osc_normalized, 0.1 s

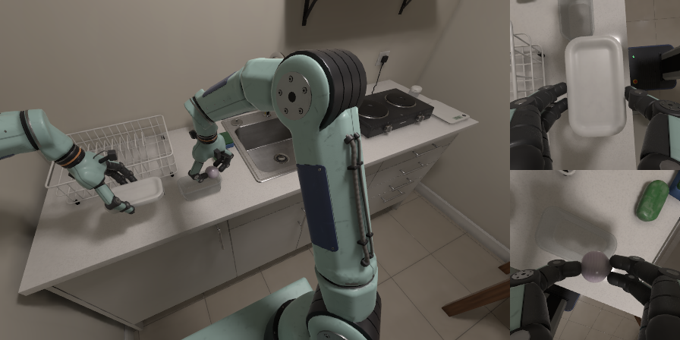R 608 -113 1012, 14 3 -99, 37 -93 3, 40, tips 0 -31 158, 15 31 160, -15 31 160. L 592 159 1047, 0 -33 -95, -100 1 0, 92, tips 0 60 176, 15 -55 178, -15 -55 178. Camera 44 -33 1583, 64 -29 -71, -41 -91 0

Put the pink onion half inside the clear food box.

[0.031, 0.051, 0.000, 0.007, -0.014, -0.104, 0.67, 0.000, 0.000, 0.000, 0.000, 0.000, 0.000, 0.000, 0.000, 0.000, 0.000, 0.000, 0.000, 0.000, 0.000, 0.000, -0.01, 0.000, 0.000, 0.000, 0.000, 0.000, 0.000, 0.000, 0.000, 0.000]
